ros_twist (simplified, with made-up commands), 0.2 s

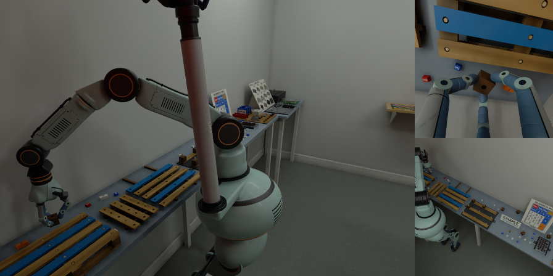R 420 443 876, 1 2 -100, 35 94 2, 28, tips 0 -21 145, 21 10 145, -20 10 145. Base. Camera -400 737 1433, 49 -79 -37, -86 -52 -2

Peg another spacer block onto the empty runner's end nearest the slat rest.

twist: {linear: {x: -0.066, y: -0.192, z: 0.114}, angular: {x: 0.01, y: -0.01, z: -0.43}}
gripper: {position: 0.013}
thumb: {thumb_x: 0.000, thumb_y: 0.000, thumb_z: 0.000}
index: {index_x: 0.000, index_y: 0.000, index_z: 0.000}
middle: {middle_x: 0.000, middle_y: 0.000, middle_z: 0.000}
cmd_vel: {linear: {x: 0.000, y: 0.000}, angular: {z: 0.00}}
